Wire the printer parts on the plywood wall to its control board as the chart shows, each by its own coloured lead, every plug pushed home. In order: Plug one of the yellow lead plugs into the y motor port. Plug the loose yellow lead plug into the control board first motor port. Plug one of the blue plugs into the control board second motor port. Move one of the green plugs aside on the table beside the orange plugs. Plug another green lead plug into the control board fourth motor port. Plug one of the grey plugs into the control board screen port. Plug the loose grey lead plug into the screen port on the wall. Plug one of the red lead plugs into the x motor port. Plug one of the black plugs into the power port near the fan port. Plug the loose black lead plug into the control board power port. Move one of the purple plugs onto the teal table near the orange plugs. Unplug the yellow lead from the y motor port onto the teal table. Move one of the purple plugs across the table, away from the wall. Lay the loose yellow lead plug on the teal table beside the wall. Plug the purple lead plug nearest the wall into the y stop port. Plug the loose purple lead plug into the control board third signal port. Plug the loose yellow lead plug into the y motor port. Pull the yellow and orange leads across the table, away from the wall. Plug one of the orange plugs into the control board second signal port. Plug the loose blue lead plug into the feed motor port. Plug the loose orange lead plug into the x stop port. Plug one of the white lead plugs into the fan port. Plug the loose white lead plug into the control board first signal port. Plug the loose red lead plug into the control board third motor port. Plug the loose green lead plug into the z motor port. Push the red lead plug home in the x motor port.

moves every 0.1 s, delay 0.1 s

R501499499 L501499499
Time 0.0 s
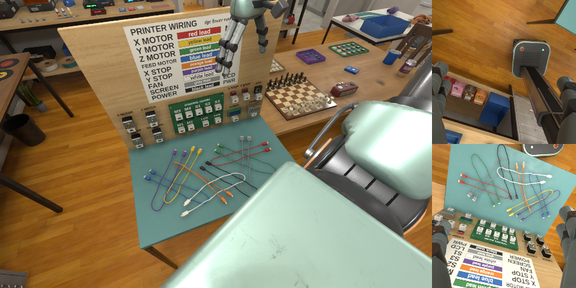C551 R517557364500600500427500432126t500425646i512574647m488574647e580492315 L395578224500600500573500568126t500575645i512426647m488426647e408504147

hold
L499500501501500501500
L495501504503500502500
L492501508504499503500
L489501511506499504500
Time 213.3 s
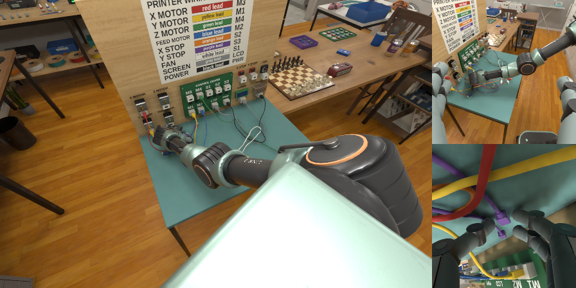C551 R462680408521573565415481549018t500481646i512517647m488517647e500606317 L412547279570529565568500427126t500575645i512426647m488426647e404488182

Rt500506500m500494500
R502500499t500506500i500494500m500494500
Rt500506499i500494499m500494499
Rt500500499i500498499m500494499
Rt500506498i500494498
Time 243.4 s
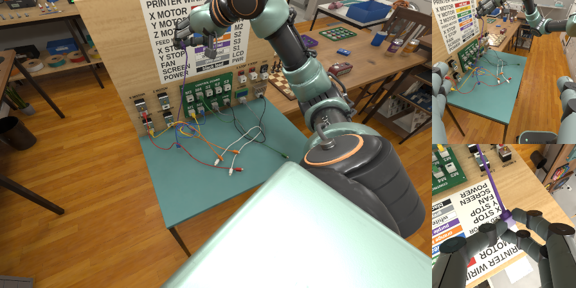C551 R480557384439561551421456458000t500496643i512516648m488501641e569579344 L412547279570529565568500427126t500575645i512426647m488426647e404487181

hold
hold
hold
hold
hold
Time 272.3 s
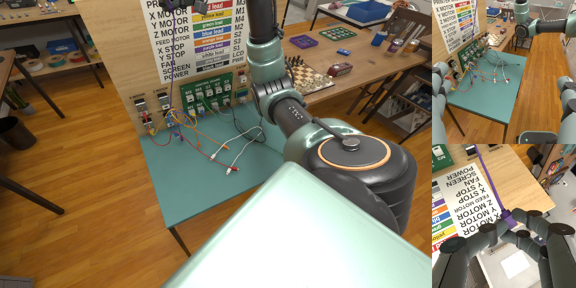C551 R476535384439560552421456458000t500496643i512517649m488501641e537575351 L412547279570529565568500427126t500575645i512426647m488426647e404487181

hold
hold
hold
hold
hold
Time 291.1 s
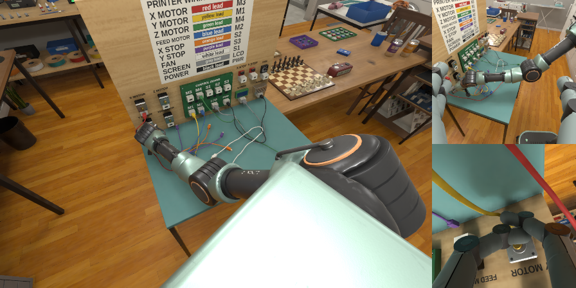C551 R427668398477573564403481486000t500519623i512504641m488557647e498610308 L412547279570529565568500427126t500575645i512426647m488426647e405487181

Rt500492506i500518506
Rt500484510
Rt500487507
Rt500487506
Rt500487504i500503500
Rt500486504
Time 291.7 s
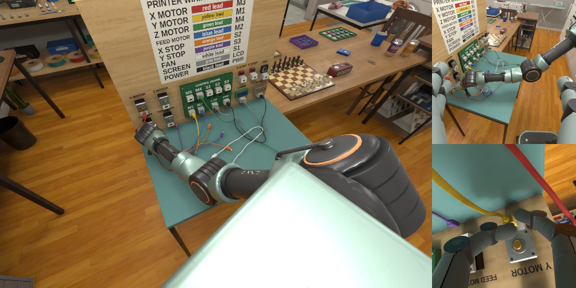C551 R427668398477573564403481486018t500504632i512521647m488557647e498610308 L412547279570529565568500427126t500575645i512426647m488426647e405487181

Rt500486504
Rt500488505
Rt500485509
hold
hold
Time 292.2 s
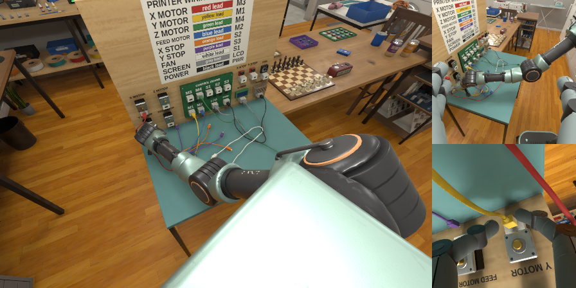C551 R427668398477573564403481486039t500483642i512521647m488557647e498610308 L412547279570529565568500427126t500575645i512426647m488426647e405487181

Rt500497502
hold
hold
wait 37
R499500503
R497501506
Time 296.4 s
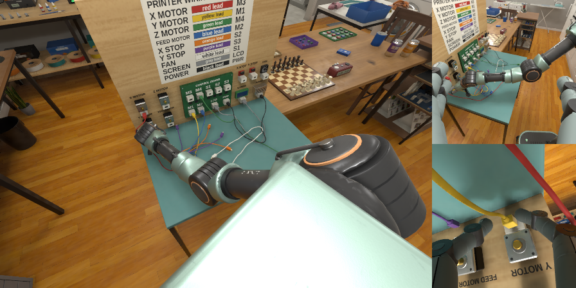C551 R427668398477573564403481486044t500478646i512521647m488557647e498610308 L412547279570529565568500427126t500575645i512426647m488426647e405487181

R496501508
R496501508
R496501508
R497501506
R498500503
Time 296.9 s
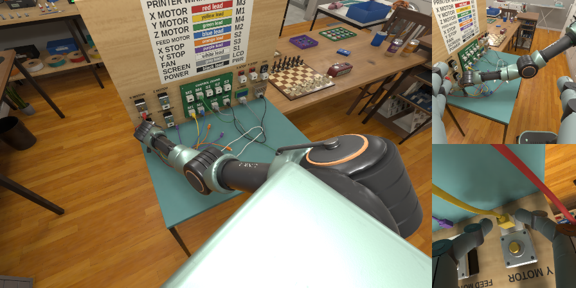C551 R424669403476573564403481486044t500478646i512521647m488557647e495604313 L412547279570529565568500427126t500575645i512426647m488426647e404487181

R500499501
hold
hold
hold
hold
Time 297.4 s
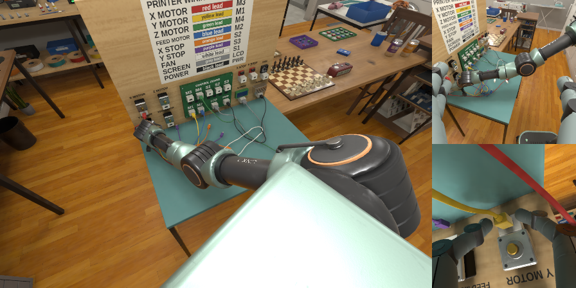C551 R424670404476573564403481486044t500478646i512521647m488557647e494602315 L412547279570529565568500427126t500575645i512426647m488426647e404487181

Rt500509500i500491500
Rt500525492i500480492
Rt500525491i500480492
Rt500525488i500480490
Rt500525486i500480491
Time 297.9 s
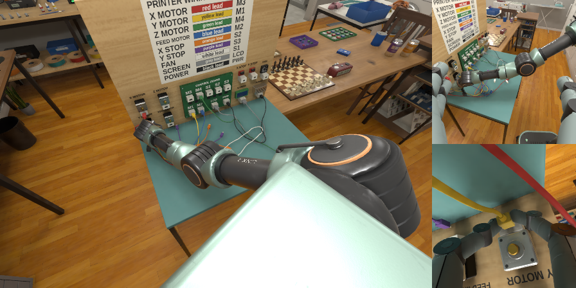C551 R424670404476573564403481486029t500490644i512515645m488557647e494602315 L412547279570529565568500427126t500575645i512426647m488426647e404487181

Rt500526484
Rt500527482
Rt500527480i500478490
Rt500527479
Rt500527479
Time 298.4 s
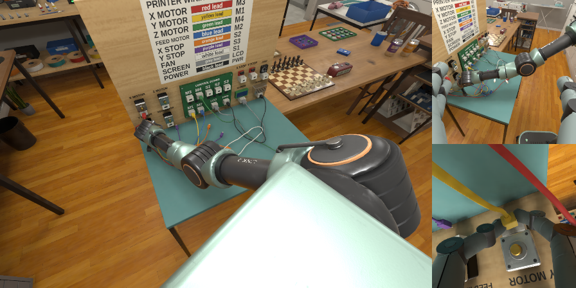C551 R424670404477573564403481486026t500495641i512519646m488557647e494602315 L412547279570529565568500427126t500575645i512426647m488426647e404487181

hold
hold
R498496497
R499496496
R499496494
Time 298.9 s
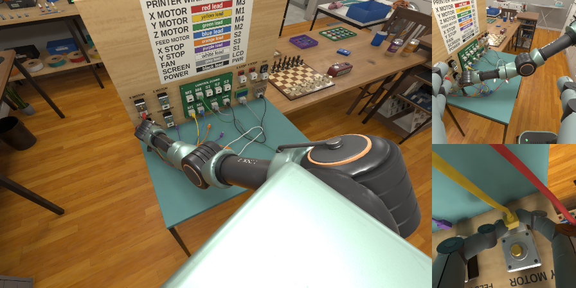C551 R424670404476573564403481486025t500497640i512520646m488557647e494602315 L412547279570529565568500427126t500575645i512426647m488426647e404487181

R500496492
R500497491
R501497490 L501499497
R501497488
R501498487
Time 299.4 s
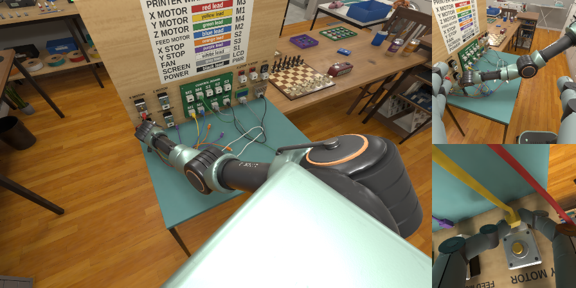C551 R426669402477573565403481487023t500500638i512523648m488557647e496605312 L412547278570529565568500427126t500575645i512426647m488426647e405487180

R501498486
R501497498500500500500
hold
hold
hold
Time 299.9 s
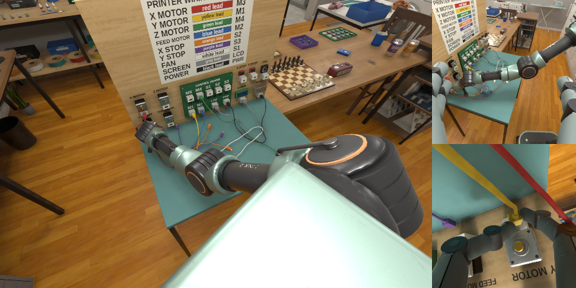C551 R426669403477573565403481487020t500505634i512526649m488557647e496606313 L412546279570529565568500427126t500575645i512426647m488426647e404488181

hold
hold
Rt500491503i500493497
Rt500484504i500491496
Rt500485502
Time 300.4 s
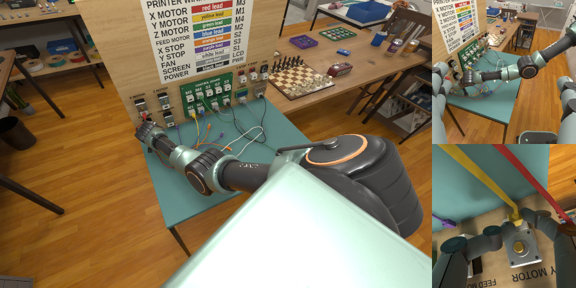C551 R426669402477573565403481487022t500502635i512525648m488557647e496606312 L412547279570529565568500427126t500575645i512426647m488426647e404487182

Rt500485501
Rt500485504i500498499
Rt500489507
Rt500493507
Rt500497505
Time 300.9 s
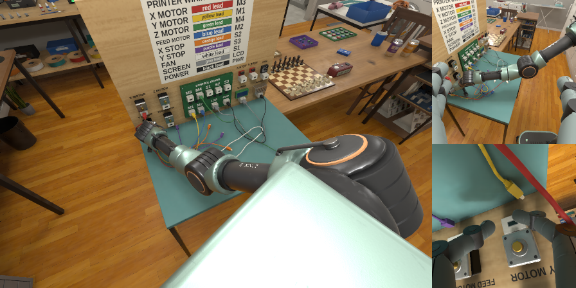C551 R426669403477573565403481487041t500480642i512518645m488557647e496605312 L412547279570529565568500427126t500575645i512426647m488426647e404487181

hold
hold
hold
hold
hold
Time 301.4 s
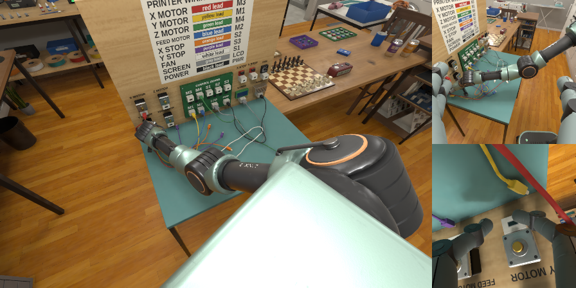C551 R426669403477573565403481487042t500478645i512518645m488557647e496605312 L412547279570529565568500427126t500575645i512426647m488426647e405487181

R500498499
R498499500
R497499500
R498499500
hold
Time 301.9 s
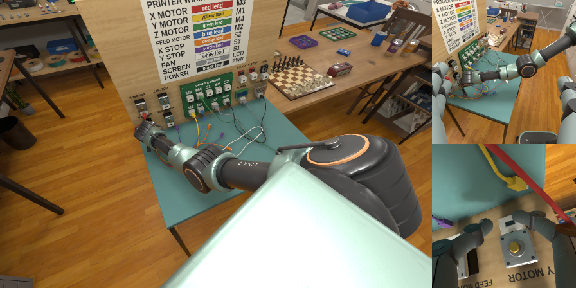C551 R424669403477573565403481487042t500478645i512518645m488557647e495604313 L412547279570529565568500427126t500575645i512426647m488426647e404487181

hold
hold
R501499499500500499500
L501501499
R501498500e500507500 L501506499e500506503
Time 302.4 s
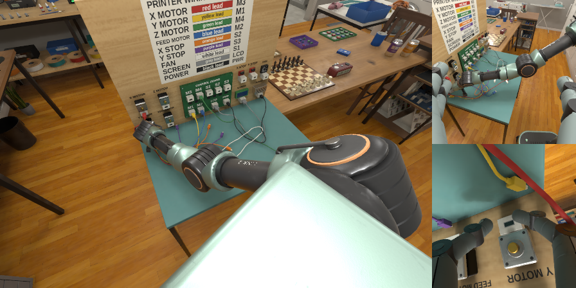C551 R424669403477573565403481487042t500478645i512518645m488557647e494603314 L412547279570529565568500427126t500575645i512426647m488426647e404487181

Re502516497 L501511499e500512503
R502499499e502521496 L502514500e501515503
Re501520497 L502515500e501516503
Re501521498 L502517499e500518503
Re500520498 L501517499e500518502
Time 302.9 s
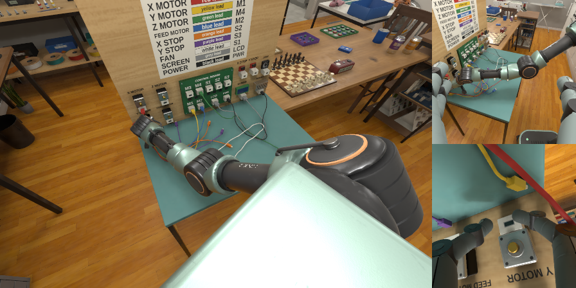C551 R424661403477573565403481487042t500478645i512518645m488557647e496606312 L412547279570529565568500427126t500575645i512426647m488426647e404487181

Re500517499 L501515499e500517503
Re499514500 L501513499e500514503
R501500500e499509501 L501510500e500510503
Re499505501 L501506500e499506503
hold
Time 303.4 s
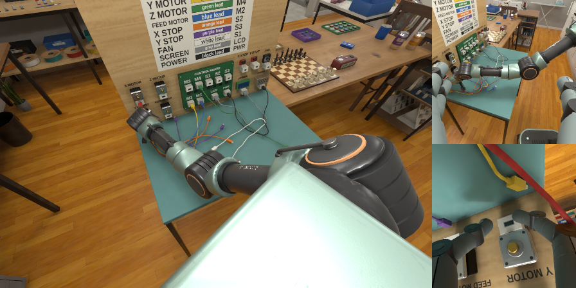C551 R424654403477573565403481487042t500478645i512518645m488557647e496606311 L412547279570529565568500427126t500575645i512426647m488426647e405487181

L502499499
hold
hold
hold
R503499494500494500500
R504500489500488500500
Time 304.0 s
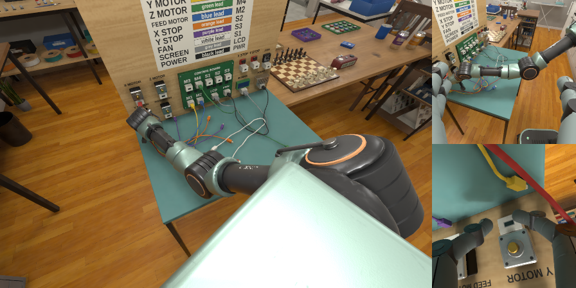C551 R424654403477573565403481487042t500478645i512518645m488557647e496606311 L412546279570529565568500427126t500575645i512426647m488426647e405487181

R505500490500484500500
R504499493500482500500
R503500495500481500500
R502501495500481500500
R502500494500481500500
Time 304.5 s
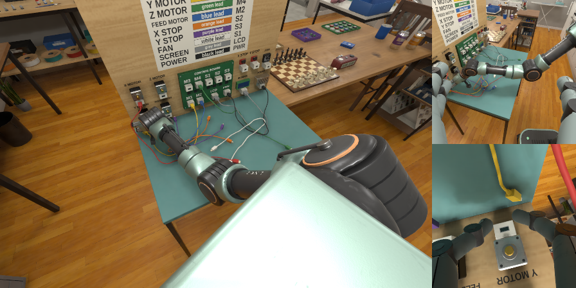C551 R425654398460573555410481460042t500478645i512518645m488557647e504613309 L412546279570529565568500427126t500575645i512426647m488426647e404487181

R502501492500484500500
R502499495500490500500
R501499497
hold
hold
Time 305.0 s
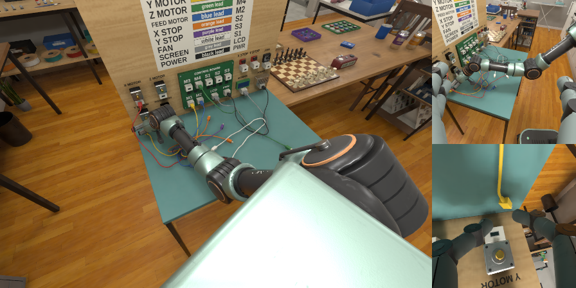C551 R425655396449573545422481441042t500478645i512518645m488557647e509615311 L412546279570529565568500427126t500575645i512426647m488426647e404487181

hold
hold
R497504503500500501500i500503502m500497499
R493510507499500501500m500489499
R490513510497500502500m500489500
R489514509497500503500m500487500
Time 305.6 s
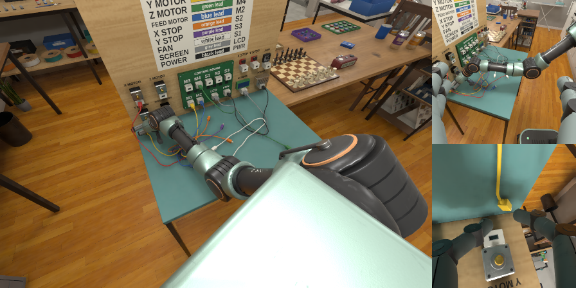C551 R423657397448573544422480441041t500478645i512520646m488553646e507613312 L412546279570529565568500427126t500575645i512426647m488426647e404487181

R491514507498500503500m500487500
R494513504m500488500
R497509502m500488500
R499506500m500488500
R501503499m500488500
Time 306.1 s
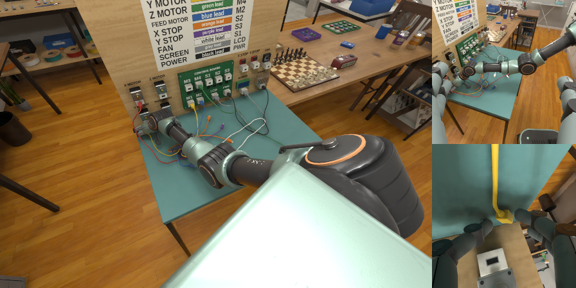C551 R419664401445573542422475442033t500478645i512520646m488535646e503607318 L412546279570529565568500427126t500575645i512426647m488426647e405487181

Rm500489500
Rt500505499i500495499m500499499
Rt500512496i500490497m500496498
R501500499t500518494i500485496m500492497
Rt500523490i500481493m500484495
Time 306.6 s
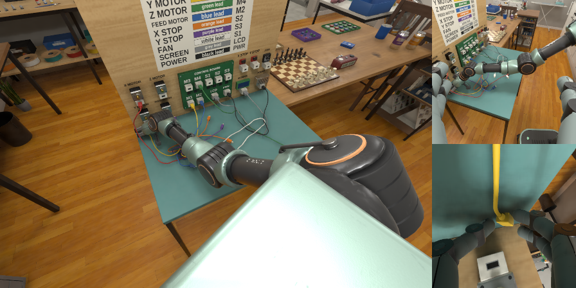C551 R419665401446573542422475442021t500483644i512517646m488524646e503607318 L412546279570529565568500427126t500575645i512426647m488426647e404487181

Rt500518492
Rt500510496i500485495m500495499
Rt500508497
Ri500482494
Rt500509497m500500501
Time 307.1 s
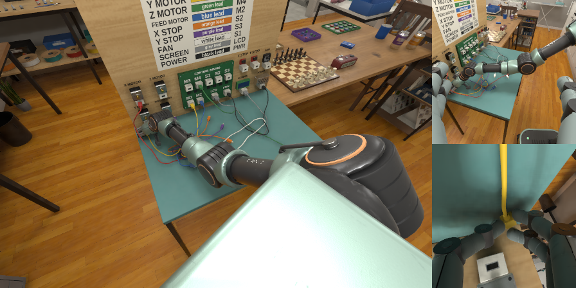C551 R419665401446573542422475442004t500493641i512517647m488511642e503607318 L412546279570529565568500427126t500575645i512426647m488426647e405487181

hold
hold
Rt500510496i500481493m500498500
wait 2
Rt500511495i500479492m500498499
hold
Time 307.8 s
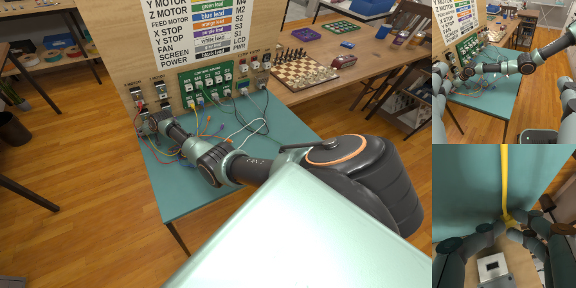C551 R419665401446573542422475442003t500493642i512518648m488510643e503607318 L412546279570529565568500427126t500575645i512426647m488426647e405487181

Rm500488496
hold
hold
hold
hold
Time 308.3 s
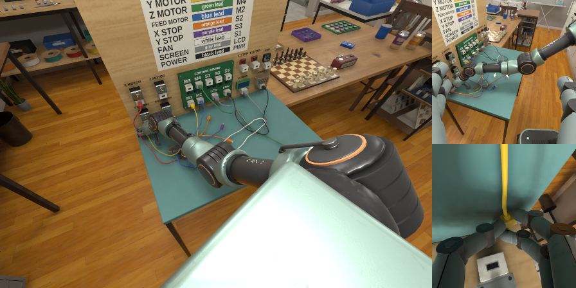C551 R419665401446573542422475442000t500493642i512518648m488501641e503607318 L412546279570529565568500427126t500575645i512426647m488426647e405487181

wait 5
R509497498
R519495496
R530490493
R536483491
R540477491500502500500
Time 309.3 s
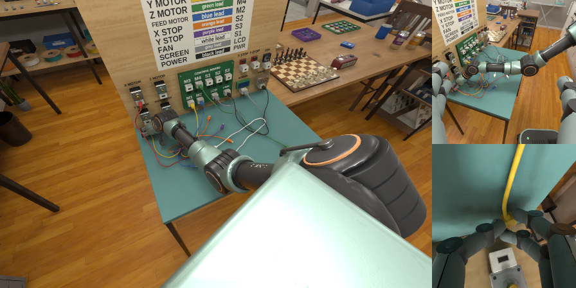C551 R425663399446573542422475442000t500493643i512518648m488501641e510612315 L412547279570529565568500427126t500575645i512426647m488426647e405487181

R539473492500504500500
R536470492500509500500
R534468492500515499500
R532466492500521499500
R532465492500526499500
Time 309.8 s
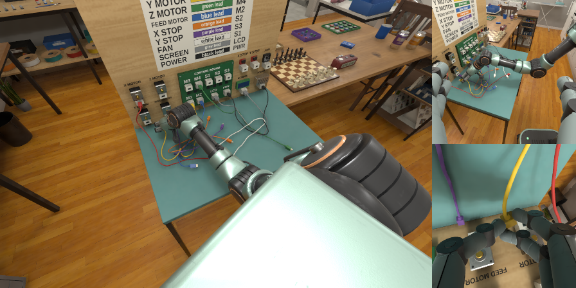C551 R445650395452573549416476452000t500493643i512518648m488501641e525622308 L412546279570529565568500427126t500575645i512426647m488426647e404487181

R532466491500530499500
R532469492500533498500
R535470493500537498500
R537473494500538498500
R540480494500538498500
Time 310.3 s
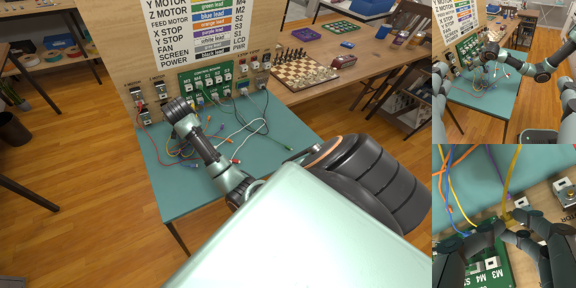C551 R463633391485574566402478502000t500493643i512518648m488501641e521624300 L412546279570529565568500427126t500575645i512426647m488426647e404487182

R544488496500538498500
R545498499500535498500
R545506501500531498500
R543514503500526499500
R541519505500520499500
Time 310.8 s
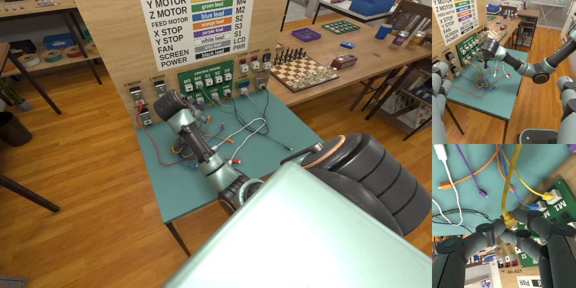C551 R486629389529574561422480560000t500493643i512518648m488501641e518622302 L412547279570529565568500427126t500575645i512426647m488426647e405487182

R539525508500514499500
R536529510500508499500
R533531512
R531534513
R528534515
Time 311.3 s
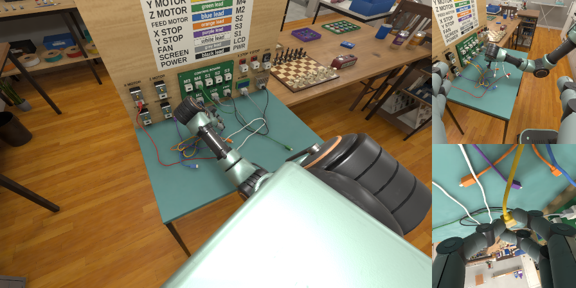C551 R506643394543573553437481576000t500493643i512518648m488501641e533623307 L412546279570529565568500427126t500575645i512426647m488426647e404487181

R524534518
R519532519
R515529518
R511523515
R507515511
